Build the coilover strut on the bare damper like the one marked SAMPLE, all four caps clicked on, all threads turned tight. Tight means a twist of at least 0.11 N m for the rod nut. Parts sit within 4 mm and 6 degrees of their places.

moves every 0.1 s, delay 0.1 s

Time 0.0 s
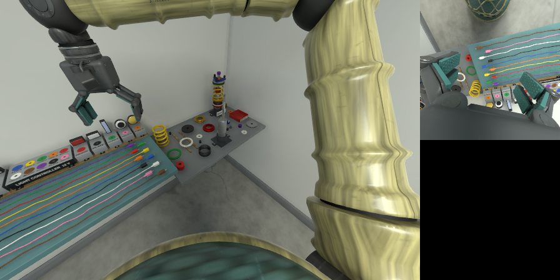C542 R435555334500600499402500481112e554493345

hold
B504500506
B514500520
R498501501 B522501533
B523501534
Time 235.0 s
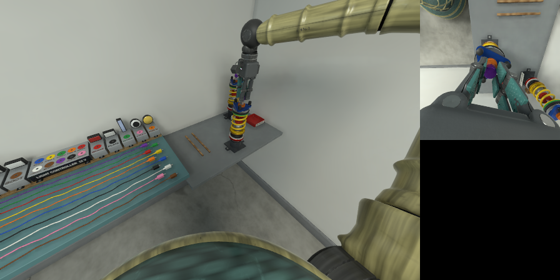C542 R539573410500600500470500595022e619497323

R500509500
R500509499
hold
hold
R500506499
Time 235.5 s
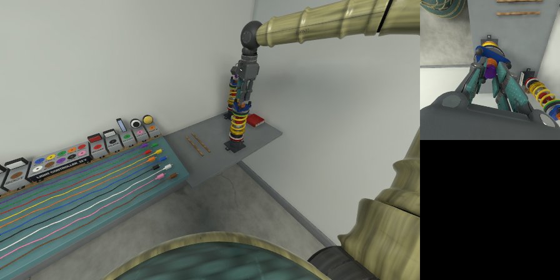C542 R539574411500600501470499595022e620497324

R500503500
R500499500
R500497500
R500496500
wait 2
R500496500500500500538
hold
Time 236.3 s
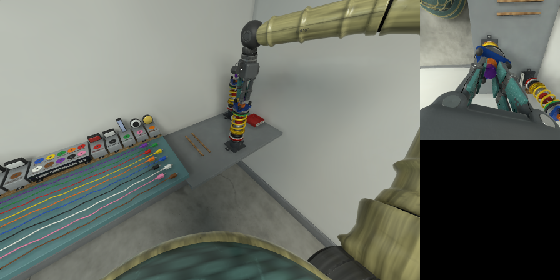C542 R539574410500600500470500595022e620497323

hold
hold
hold
hold
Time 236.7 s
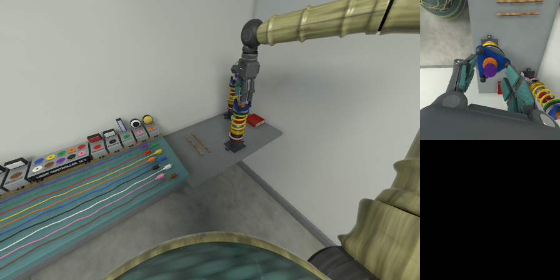C542 R539573411500600500470500595060e620497323

R499499499
hold
R499493499
R500482500
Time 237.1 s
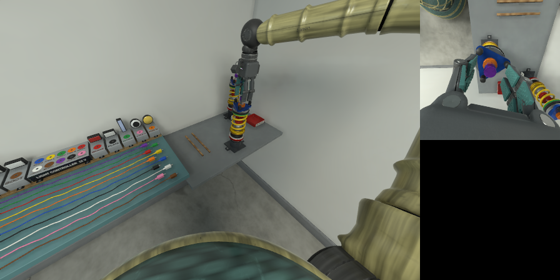C542 R539573410500600500470500595060e620497323

R499471495
R497464487
R495462477
R493466467
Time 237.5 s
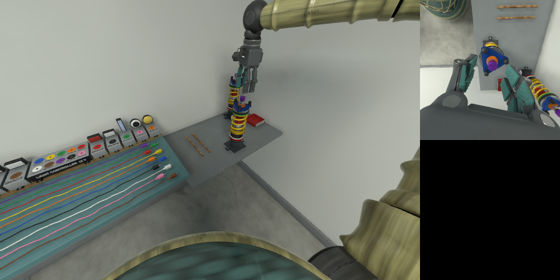C542 R539561408500600500470500595060e620494320

R492472461e505485475
R492477458e507488476
R491482462e513501487
R494488472e513508496
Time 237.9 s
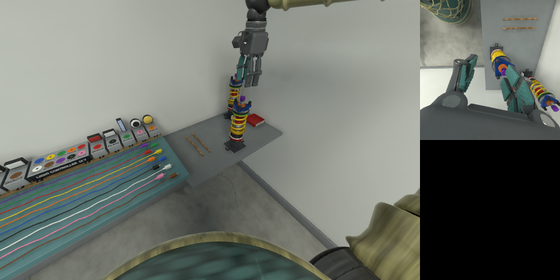C542 R535547390500600501470499595060e623488309

R497495484e507505498
hold
R498499498
hold
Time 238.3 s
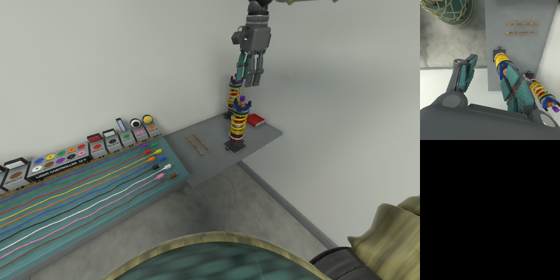C542 R534545383500600500470500595060e627490308

hold
hold
hold
hold
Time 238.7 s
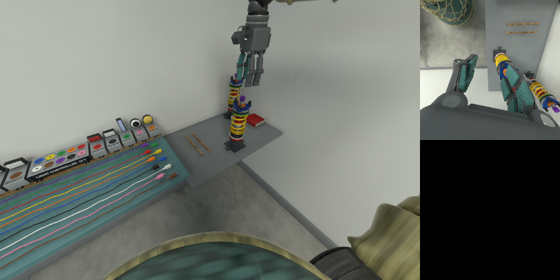C542 R534545383500600500470500595060e627490308

hold
hold
hold
hold
